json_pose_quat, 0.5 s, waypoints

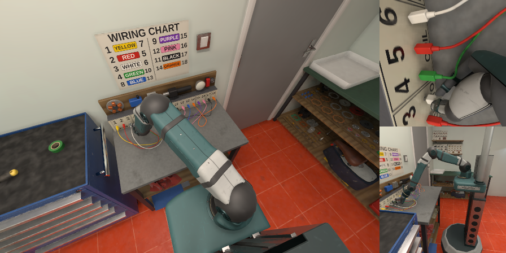R 694 317 48, 76 62 -19, 2 -31 -95, 0, tips 13 38 123, 16 59 125, 7 45 63. Base. Camera 10 150 828, 57 -19 -80, -32 -95 0
{"arm": {"position": [0.694, 0.317, 0.048], "rotation": [0.537, -0.733, 0.237, -0.344], "gripper": 0.000, "thumb": [0.013, 0.038, 0.123], "index": [0.016, 0.059, 0.125], "middle": [0.007, 0.045, 0.063]}, "base": [0.000, 0.000, 0.000]}

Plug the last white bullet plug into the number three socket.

{"arm": {"position": [0.713, 0.320, 0.054], "rotation": [0.537, -0.732, 0.234, -0.347], "thumb": [0.018, 0.067, 0.109], "index": [0.022, 0.027, 0.109], "middle": [0.007, 0.044, 0.063]}}
